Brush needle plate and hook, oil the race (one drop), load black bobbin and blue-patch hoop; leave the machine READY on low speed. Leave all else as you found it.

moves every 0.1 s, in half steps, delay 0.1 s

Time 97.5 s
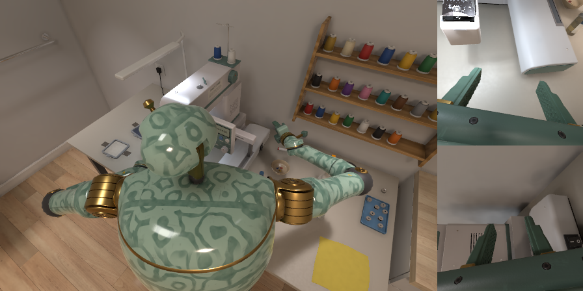C547 R574700466484534593538589474026e614656355 L454715405554570546564500423084e361672344

R491520497462516544487
R491522495457518549500
R491524495455518551494
R489524494455522549500
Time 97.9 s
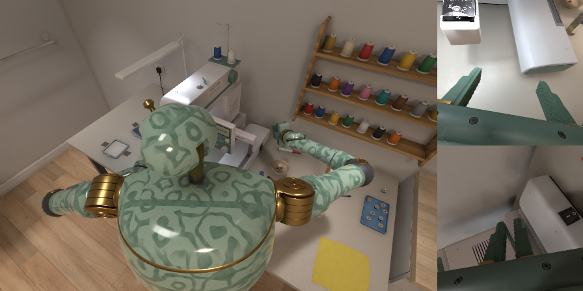C547 R572704465481552583505585448004e613648361 L454715405554570546564500424084e361672344

R489524494455524547495
R489524494454528544500
R491522493452534540500
R491524493449536538500
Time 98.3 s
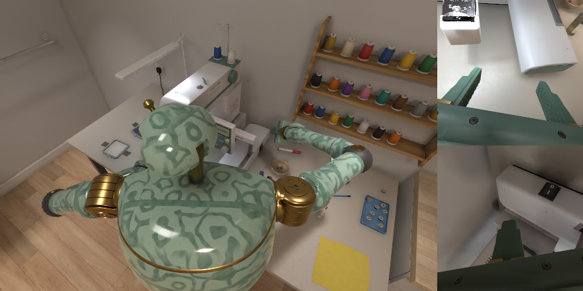C547 R570711464475572565461553425000e610641368 L454715405554570546564500424084e361672344

R489524492451536534500
R489520492452536532500
R489518492454534531500
R491514493465526524500
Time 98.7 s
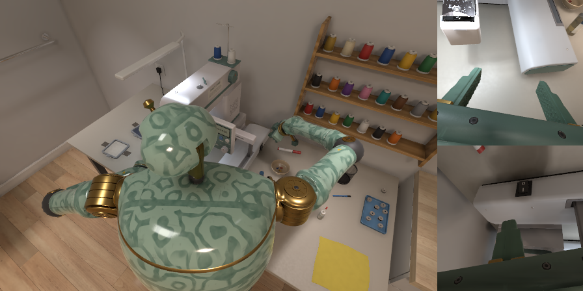C547 R569715463471584546434517427000e604641375 L454715405554570546564500424084e361672344

R493508497478518516500
R497504496487510508500
hold
hold
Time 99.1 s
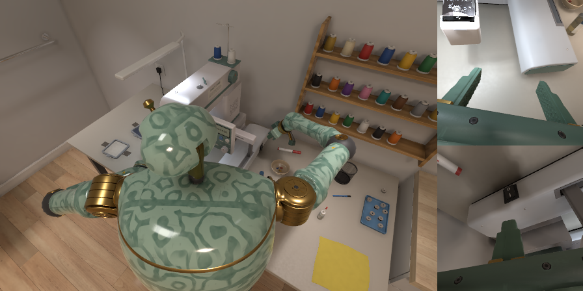C547 R568717462467587537425499434000e602642377 L454715405554570546564500423084e361672344

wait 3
R502500500
hold
R500500498
hold
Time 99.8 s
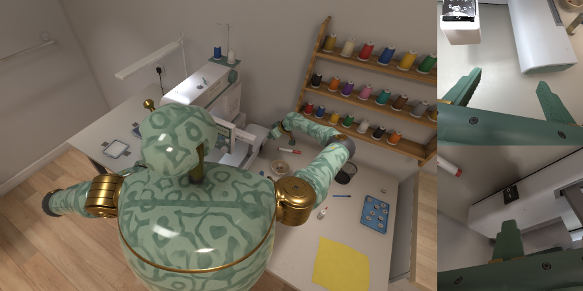C547 R568717462467587537425500434000e602642377 L454715405554570546564500423084e361672344

hold
R500520502
R502542502e487520508
R503566504502500502500e481534511
